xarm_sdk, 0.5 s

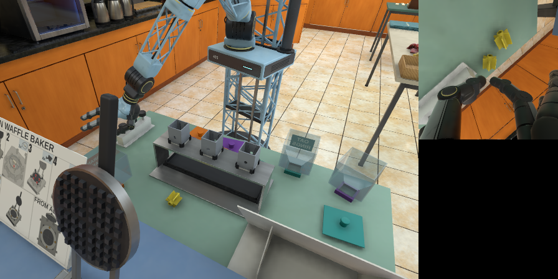R 773 -89 108, 35 -39 -85, 83 -30 48, 7, tips 0 -17 175, 30 123 158, 0 13 177, -30 123 158. Camera 1123 800 732, -58 -54 -61, -69 72 2
arm.set_servo_cartesian([772.6, -89.3, 107.9, 150.7, 12.4, 63.3])
arm.set_gripper_position(37)
arm.move_thumb(0.0, -16.6, 175.1)
arm.move_index(30.3, 123.4, 157.8)
arm.move_middle(0.0, 13.3, 177.0)
arm.move_ring(-30.3, 123.5, 157.8)

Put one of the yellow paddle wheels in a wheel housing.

arm.set_servo_cartesian([782.7, -95.0, 92.5, 149.5, 12.2, 62.9])
arm.set_gripper_position(56)
arm.move_thumb(0.0, -18.2, 175.9)
arm.move_index(30.3, 124.3, 157.0)
arm.move_middle(0.0, 15.4, 177.7)
arm.move_ring(-30.3, 124.4, 156.9)
